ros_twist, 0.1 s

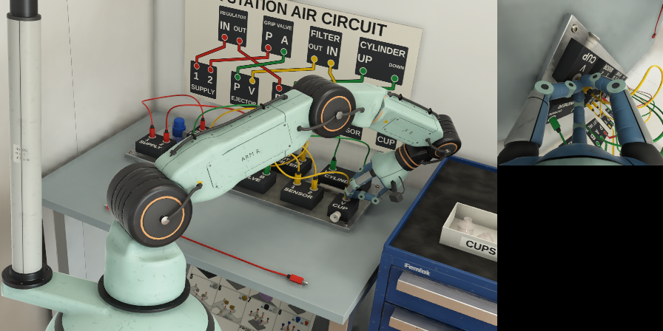R 468 -289 62, -1 68 -73, 10 73 68, 1, tips 0 -3 140, 11 2 144, -11 4 144. Base. Camera -994 -445 934, 84 24 -49, 30 -95 6

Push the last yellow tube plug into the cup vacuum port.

twist: {linear: {x: 0.000, y: 0.000, z: 0.000}, angular: {x: 0.00, y: 0.00, z: 0.00}}
gripper: {position: 0.010}
thumb: {thumb_x: 0.000, thumb_y: 0.000, thumb_z: 0.000}
index: {index_x: 0.000, index_y: 0.000, index_z: 0.000}
middle: {middle_x: 0.000, middle_y: 0.000, middle_z: 0.000}
cmd_vel: {linear: {x: 0.000, y: 0.000}, angular: {z: 0.00}}
